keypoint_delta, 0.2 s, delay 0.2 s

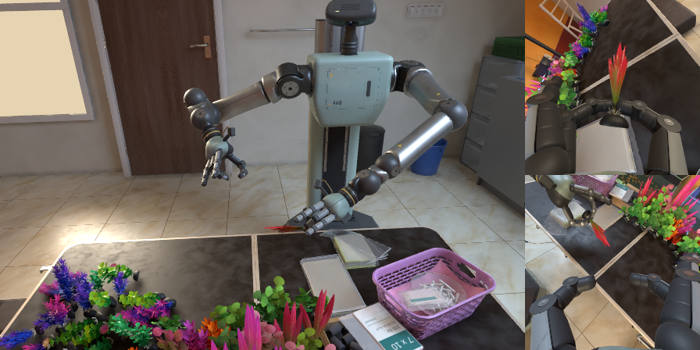R -96 471 993, 46 63 -63, -64 -26 -73, 44, tips 0 -32 129, 23 97 134, 0 30 131, -23 102 129. L 104 580 869, -82 46 -34, 9 69 72, 0, tips 0 13 129, 23 -78 145, 0 -5 130, -23 -79 145. Camera 673, -1 42 91, 100 3 0

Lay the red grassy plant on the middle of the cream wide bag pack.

R498500500503500504497498497t500500500i500505495m500500500r500500500 L500497516518497457527506461t500496498i500500500m500506497r500500500
